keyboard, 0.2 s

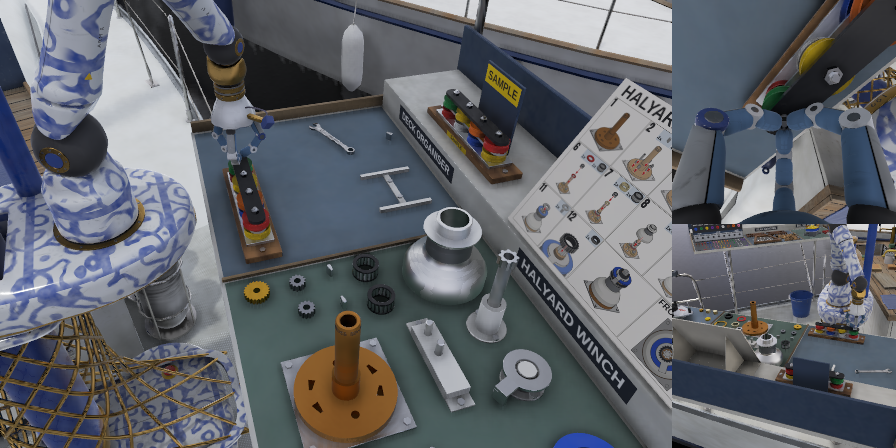R -205 639 944, 0 100 0, -88 0 -47, 8, tips 0 -11 131, 11 6 131, -10 6 131. Base. Camera 1577, 1 66 75, 100 -1 0

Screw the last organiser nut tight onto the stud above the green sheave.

> f1 e2 x8
